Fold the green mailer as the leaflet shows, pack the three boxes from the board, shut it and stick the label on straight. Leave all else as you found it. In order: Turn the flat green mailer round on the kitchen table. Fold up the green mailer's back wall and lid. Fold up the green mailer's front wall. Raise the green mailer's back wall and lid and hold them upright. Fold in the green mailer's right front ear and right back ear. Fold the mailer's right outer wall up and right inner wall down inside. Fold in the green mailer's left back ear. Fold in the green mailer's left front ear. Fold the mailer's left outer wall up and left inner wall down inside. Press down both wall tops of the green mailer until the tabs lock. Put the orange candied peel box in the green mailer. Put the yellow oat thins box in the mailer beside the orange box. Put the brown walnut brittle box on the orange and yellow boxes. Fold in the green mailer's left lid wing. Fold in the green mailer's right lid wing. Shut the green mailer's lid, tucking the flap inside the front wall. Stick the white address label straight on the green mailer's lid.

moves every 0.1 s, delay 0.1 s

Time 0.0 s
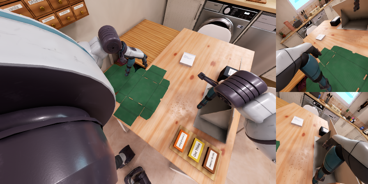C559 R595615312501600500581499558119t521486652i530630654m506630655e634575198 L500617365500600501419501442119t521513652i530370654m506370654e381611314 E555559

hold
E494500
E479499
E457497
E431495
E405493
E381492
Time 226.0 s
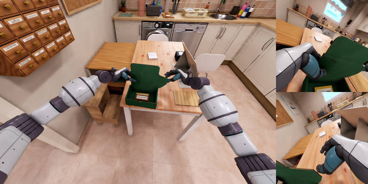C548 R560631410420554527532500595050t521523653i530593655m506593655e622624260 L494630407584554496495500400004t520464653i530441654m505439654e380604291 E504548

hold
R499501488500504500500
R497502475500508500500
R496502470500510500500
R496501473500512500500
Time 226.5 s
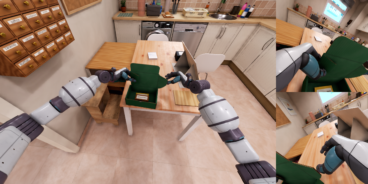C548 R560632403423555533539500592049t521523653i530593655m506593655e622628254 L494630407584554496495500400004t520464653i530441654m505439654e380604291 E504548

R495502478500514500500
R494502481500516500500
R492502483500518500500
R489502485500517500500
R484501491500513500500
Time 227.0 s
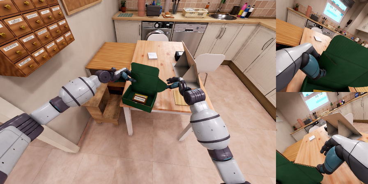C548 R557632392436554555566500576049t521524653i530593655m506593655e600645237 L494630407584554495494500400005t519464653i530441654m505437655e380604291 E504548

R479501497500507500500t501498500
R477501503500499499500
R477502508500492499500e508495513
R480501512500487500500e524487519
R482500513500484500500e533482522
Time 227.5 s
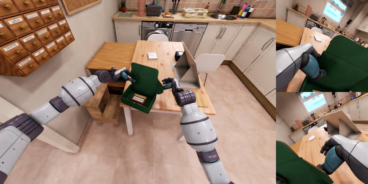C548 R546632394434554552561500579049t521523653i530593655m506593655e597646241 L494630407584554495494500400006t518465653i530441654m505437655e380604291 E504548

R484500513500483500500t501498500
R487501512500483500500
R493500507500490500500 Lt503487498
Rt501497500
hold
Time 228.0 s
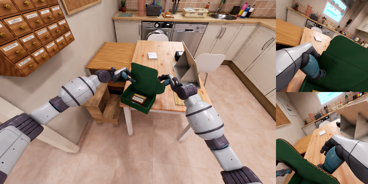C548 R540632397424555536542500591049t522524653i530593655m506593655e610637250 L494630407584554495494500400006t518465653i530441654m505437655e380604291 E504548

R499500500500500500500
hold
Rt501496500
R501500500
R513499497500501501500t500496500
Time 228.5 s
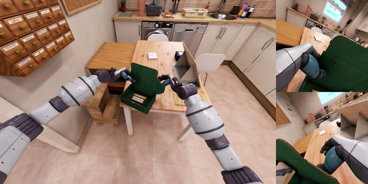C548 R541632397424555535542500591049t522523653i530593655m506593655e610637250 L494630407584554495494500400006t518465653i530441654m505437655e380604291 E504548

R527498493
R534499487500501500500
R535500482500501500500t499500500
R534500478t500502500 Lt503488497
R532500475
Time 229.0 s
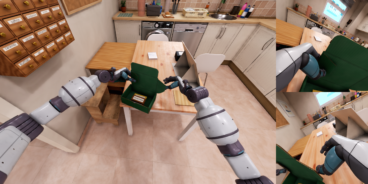C548 R557632390425554537544500590052t522521653i530593655m506593655e622633239 L494630407584554495494500400006t519464653i530441654m505436655e380604291 E504548

R523500473t500502500
R513500472
R500501471e509497473
R490501472e502502477
R483501479e494507485
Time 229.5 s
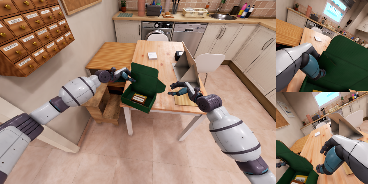C548 R562632374425554537544500590050t522522653i530593655m506593655e629631224 L494630407584554495494500400006t519464653i530441654m505436655e380604291 E504548

R479501489e488510494
R475500501e482511507 Lt504489498i499505498
R473501510e479512516
R473500517e477512522
R474500520e477511525
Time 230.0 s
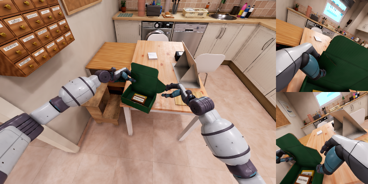C548 R549632375424554537544500590050t522522653i530593655m506593655e619637228 L494630407584554495494500400006t519465653i530441654m505437655e381604291 E504548

R475500522e477509526
R477501521e478508524
R486500513e486504515
R496500505e495502505
Re499500500
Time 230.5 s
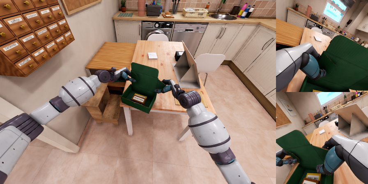C548 R540632383424554536543500590050t522522653i530593655m506593655e611640237 L494630407584554495494500400006t519464653i530441654m505437655e381604291 E504548

hold
R500500500
hold
R502501504
R505501511
R507500515
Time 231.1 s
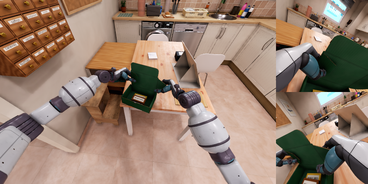C548 R540632384424554537543500590050t522522653i530593655m506593655e611640239 L494630407584554495494500400006t519464653i530441654m505437655e381604291 E504548

R507500516
R507501516 L501502501
R507500517 L502502503
R508501516 L502502504
R508500516 L502502505
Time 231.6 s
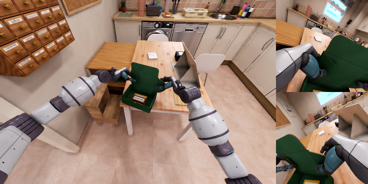C548 R544632393424554536543500590050t522522653i530593655m506593655e612637246 L495630408584554495494500400005t520464653i530441654m505437655e381604292 E504548

R508500516 L502502505
R507500517 L502502506
R507500517 L503501506500499500500
R506501517 L503501506
R506500517 L503501506
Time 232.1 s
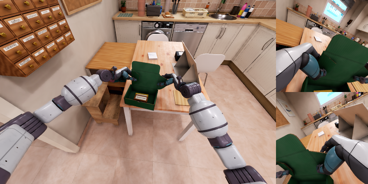C548 R548632402424554536543500590050t522522653i530593655m506593655e612635253 L496630411584554496495500400004t521465653i530441654m505439654e384604293 E504548

R506501516e501494513 L502501506
R505500513e502495510 L502501504
Re501498505 Lt501490498m501503498
Lt500491498i500504499
R500499500 Lt500490497i500505498
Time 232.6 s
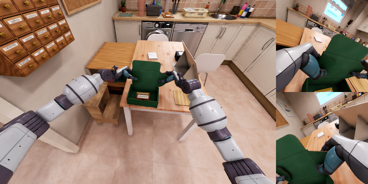C548 R550632408424554536543500590050t522522653i530593655m506593655e612633257 L496630412584554496495500400004t522465653i530440654m506440653e385604294 E504548

Lt500489497i499507497
Lt500492498i499504499m500502499
Lt500490498m500502499
Lt500488497i500503499
R501501499 L499501500t500494499i500503499m500501499
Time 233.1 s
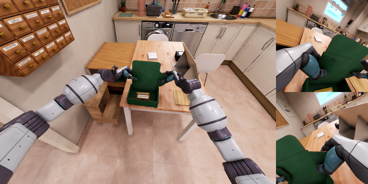C548 R550631408424554537543500590050t522522653i530593655m506593655e612633257 L496630412584554496495500400004t522465653i529440654m506440653e385604294 E504548

R503501497 L499501498500499500500t500501500i500501500m500501500
R505501496500499500500 L498501497t500502500m500500499
R505500495500498500500 L498501496500499500500
R505500495500498500500 L498500496500498500500t500501500i500499501m500499500
R506501495500498500500 L498500496t500501500i500497501m500498500
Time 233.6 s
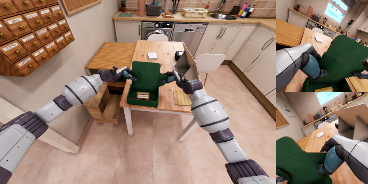C548 R552631406424554535542500591050t522522653i530593655m506593655e616632255 L496631411584554497497500400007t522468653i530441654m506439653e383605292 E504548

R506501495500498500500 L498500496500499500500t500504499i500493500m500494500
R505500495500498500500 L499500496500499500500t499506500i500488499m500487501
R505500495500498500500 L499500497500499500500t499509500i500482498m501480501
R506500495500498500500 L498500497500499500500t500512500i500479500m500481501
R505501496 L498501496500498500500t500513499i500482501m500485500
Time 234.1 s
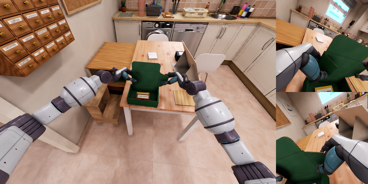C548 R555632403423554533539500592050t522522653i530593655m506593655e620629253 L495630409584554499499500400033t521476653i530425653m506422654e382605290 E504548

R505501496500498500500 L498501496i500490501m500493500
R506500495 L498500496500499500500i500496501m500497500
R508499495499498500500 L497499497500499500500t501501500
R510501495499498500500 L494500498500499501500t501499500
R516500496500498500500 L490500499t501497500
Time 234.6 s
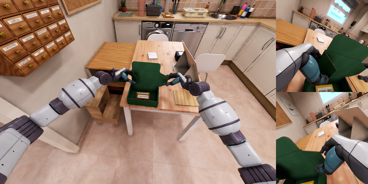C548 R558632400422555530536500593050t522522653i530593655m506593655e625627251 L493631407584555502502500400055t521487652i530411655m506412654e379605288 E504548

R521500497500498500500 L485500500500500501500t500495501
R525500499500498500500 L481500501500500502500t500495501e488490497
R525500503500498500500 L479500501500500504500t500496501e487487498
R522500510500497500500 L479500499500501505500t500497500
R517501517500497500500 L479501496500502508500t500497500
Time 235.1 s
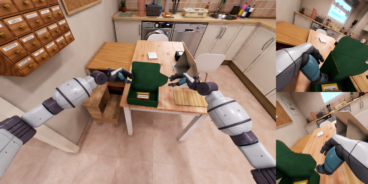C548 R570632400421555527532500595050t522522653i530593655m506593655e632621251 L484631407581559502502500400050t521482653i530411655m506412654e373601286 E504548

R512501523500498500500 L482503491499503511500t500497500
R506501524500498500500 L487504483498503514500t500497500
R500500520 L494506473498502516500t500497500
R497500516500499500500 L499507468498501517500t500497500
R495500513 L503508465498501517500t500497500
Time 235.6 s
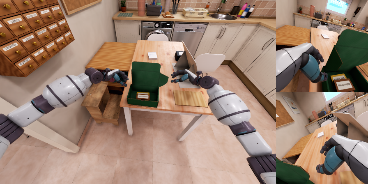C548 R574632411419554523528500596050t522522653i530593655m506593655e629618261 L476634398565576498499498400046t522478653i530411655m506412654e367595284 E504548

R491500510 L505509470498501514500t500497500
R487500508 L510511479499501509500t500497500
R484501505 L513512488499501505500t500497500
R483501502500501500500 L513513494
R486500500 L510513498
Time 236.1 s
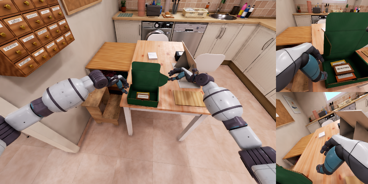C548 R567632416419554523527500596050t522522653i530593655m506593655e624620265 L480640386550587495498495400042t522473653i530411655m506412654e368597284 E504548

R489500499e499500500 L506512499e504503502
R491500499 L503511499
R493499500 L500510500
R495501499 L500510499
Lt498499500
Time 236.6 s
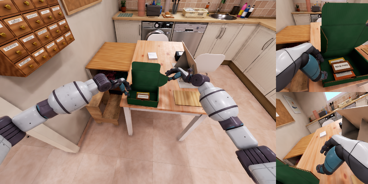C548 R562632416419554524528500596050t522522653i530593655m506593655e623620266 L483645386550586495498496400041t523473653i530412655m506412654e370598284 E504548

Lm500500501
Lt497500500
Lt496500500
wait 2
R500500502 Lt495499499
Li499501500
hold
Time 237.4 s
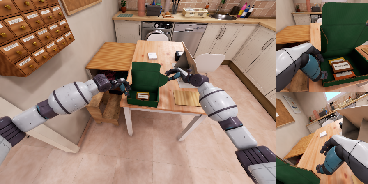C548 R562632416419554524528500596050t522522653i530593655m506593655e623620266 L483645386550586495498496400041t523473653i530412655m506412655e370599284 E504548

L499507500t494499500
hold
R500500500500501500500 Li498500500
R499500494500502500500 L499508500t493499500
R498501486500504500500 L499509500
R497501480500506500500
R497500477500508500500 Lt493498499
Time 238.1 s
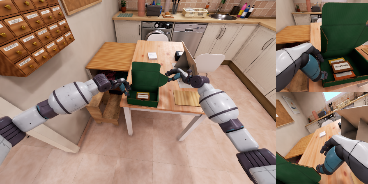C548 R561632412421554527533500595050t522522653i530593655m506593655e624623260 L483645386550586495498496400040t523473654i530412655m505412654e370599284 E504548

R497500478500511500500 Lm501499500
R496501480499513500500 Lt492498499
R495500483499515500500
R494500485500516500500
R490501487500515500500
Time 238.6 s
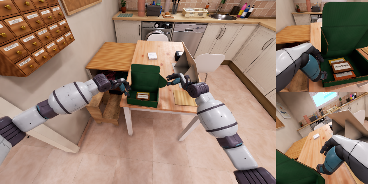C548 R561632401429554545554500584049t521524653i530593655m506593655e613637246 L483645386550586495498495400040t522472653i530412655m505412654e369599284 E504548

R486502490500514500500
R482501495500509500500t500498501 Lm502499500
R478501501e479509503
R477502506500495499500e499498510 L500510500m502500501
R478503509500489499500t501497500e513490515
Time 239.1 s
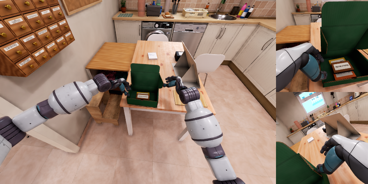C548 R553631397437554556566500575048t520525653i530593655m506593655e600644244 L482645386550586495499495400041t522472653i530412655m506411654e370599284 E504548

R481502512500486500500t501496500
R483501513499484500500t502495500
R485501513499483500500
R488501512500485500500
R494501508500491501500
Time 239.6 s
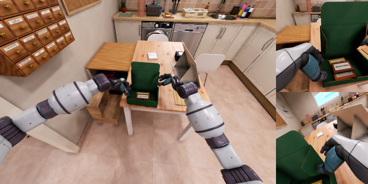C548 R543632402424555536543500590052t521521653i530593655m506593655e614633255 L482645386550586496499496400041t522473653i530412655m506412654e370599284 E504548

Lt492498499
hold
Rt502500501 Lm502500501
Rt502501501 Li498499500
hold
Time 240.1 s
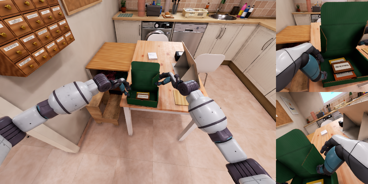C548 R542632403422554532538500593052t521520654i530593655m506593655e615631257 L482645386550586496499496400041t522473653i530412655m506412654e370599284 E504548

R499502501500500500500t501504500i500496500m500496500
R498501501500499500500t500502499i500494500m500495500 Lt492497499
R497501502m500494500
R496501502500499500500i500494500m500494500
R496502502500498500500i500494500m500494500
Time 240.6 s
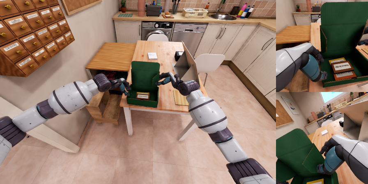C548 R541632403422554531536500593044t520523653i530587655m506588655e615631257 L482645386550587496499496400041t522473653i530412655m506412654e370599284 E504548

R497502502i500494500m500494500
R497502502500499500500i500494500m500494500
R496501501500498500500i500494500m500494500
R496501501i500494500m500494500
R497501502499499500500i500494500m500494500
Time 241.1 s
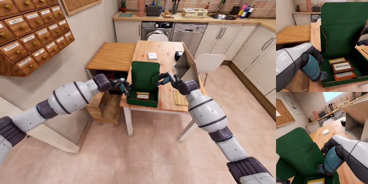C548 R540632403421554528533499594035t520523653i530578655m506578655e616630258 L482645386550587496499496400041t522473653i530412655m506411654e370599284 E504548

R497501502499498500500i500494500m500494500
R497501502500498500500i500494500m500494500
R497502501i500494500m500494500 Li498498500
R497502501500499500500i500493499m500499499
R496501502500498500500t502505500i500498499m500499499
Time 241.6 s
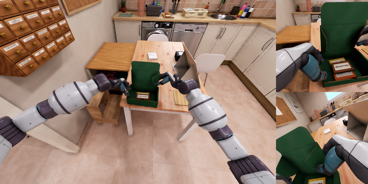C548 R538632402420554526530500595027t520523653i530569655m506570655e617629259 L482645386550587496499496400041t522473653i530412655m506411654e370599284 E504548

R497501502t502510499i500497498m500498498 Lt492497499
R498502501t502515499i500495498m500496499 Lm503501501
R498502501499499500500t502513498i499494497
Rt501511499i499492498m500494499
R500501501500500500500t500505499i500494499m500494499 Li497498500
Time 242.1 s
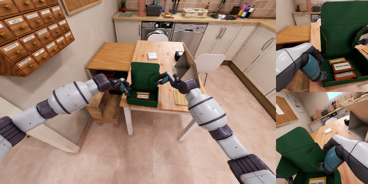C548 R537632402420555523528500596013t521533652i530565653m506568654e617628260 L482645386550587496499496400041t522472653i530412654m506411654e370599284 E504548

R500501501
Rt500503499 Lt491496499m502501501
Rt500506499i500495499m501495498
hold
hold
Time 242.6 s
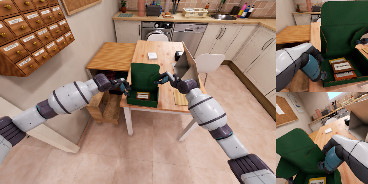C548 R537632402420554524528500596008t521534652i530561654m506564654e617628260 L482645386550587495499495400041t521472653i530412654m506411654e370598284 E504548

Rt500506499m500495499
Li497498501
Rt499506499i499497499
Rt500507499i499496499m500495498
Rt500508499
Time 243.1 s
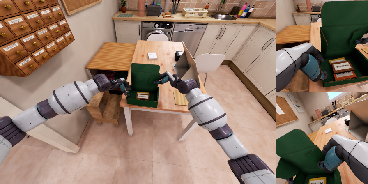C548 R537632402420554524528500596004t520536652i530559653m506562654e617628260 L482645386550587496499496400040t521472653i530412655m506411655e370599284 E504548

Rt500509498i500495498 Li496498500
Rm501494497
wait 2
R500502500t500505499i500497499m500497498 Li497497499
R500502498t500501500i500499500m500499500
R500502497500501500500t500499500i500501500m500501500
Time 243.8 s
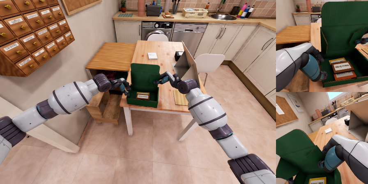C548 R537632402420554524528500596004t520537653i530559654m505562654e618628260 L483645386550587496499496400040t521472653i530412655m506411655e370599284 E504548

R500501497t500499500
R500501497499501500500i500501499m500501499 Lm503501500
R501501498t500499499i500501499
R501501498500501500500t501496500i500505500m500503499 Li496498500m503502500
R501501498t502492500i500509499m500508498 L499510500
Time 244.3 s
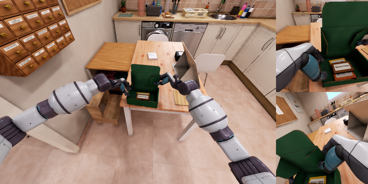C548 R538632400420555525530500596011t519533652i530563654m505566655e618629257 L483645386550586495498495400040t521472653i530412654m506411655e370598284 E504548

R501501497500501500500t503489500i499518500m500516499 Lt493497499
R501501497t503486500i499524499m501523499 Li496498501
R500502498500501500500t502484500i499525500m501521499
R500501498t501483500i500515501m501513500
R501501498t501484499i501509501m500508501 Lm503503500
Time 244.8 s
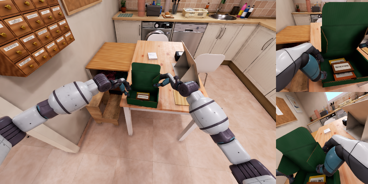C548 R538632398420554527531499595057t522515653i529592653m506593653e618631255 L483645386550586496498496400040t521472653i530412655m506411655e370599284 E504548

R504501498499501500500t501484498i501506501m500507501
R509502497t500485498i500508501m500509501 Lt493498499i496498500
R514501496t499495500i500510500m500510500
R520499496500500498500t499500502i500511500m500511500e518490493
R523497497501500497500t499500502i500511500m500511500 L499509500
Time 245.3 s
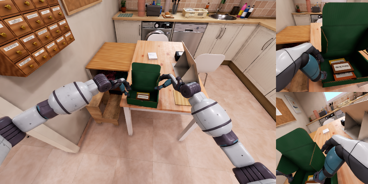C548 R543631396421555527532500595089t522495652i530605655m506605654e622629252 L483645386550586496498496400040t521472653i530412655m506411655e370599284 E504548

R521491502503499494500t500495501i500511500m500511500 L498506500m503503499
R516487507504498490500 L498502500t494498499
R511481512506497487500t500496500i500504500 L497498501m503504499
R508479514507497485500t500499500 L497495501i496498499
R507477514508497484500t500501500 L497491501
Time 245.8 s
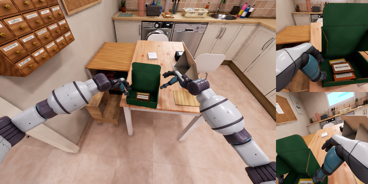C548 R553625398430565530528487595107t522490653i530618655m506618654e630621255 L482644385550587495498495400039t519471653i529412655m506411654e369598284 E504548

R506476514507498484500t500503500 L497490502500501499500t498500500i499498500m501503500
R503474516506499484500t500503500 L493492507501503498500t503501501i501500500m499500500
R499474519504500484500t500503500 L489495512501504496500t505502501i502501500m499498500
R495473523503501483500 L484497516501505494500m499498500
R493472524503501482500t500502500 L482498519501506493500t503501500i502501500m498498500
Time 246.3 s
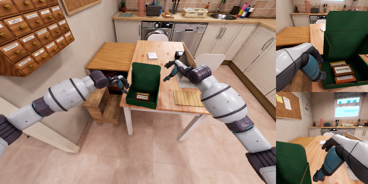C548 R556611408452580536519469593103t522494653i530618655m506618654e629613269 L478640389553585494494497400040t519472653i528411654m507413654e367594284 E504548

R491472523502502483500t500503500 L482500522501506493500
R488474522501502483500e486480538 L485501524501505493500
R479478520499503484500e480481540 L489505530500505492500
R471483517498504486500 L493510537500505491500
R463488516497504487500 L496515543499504491500
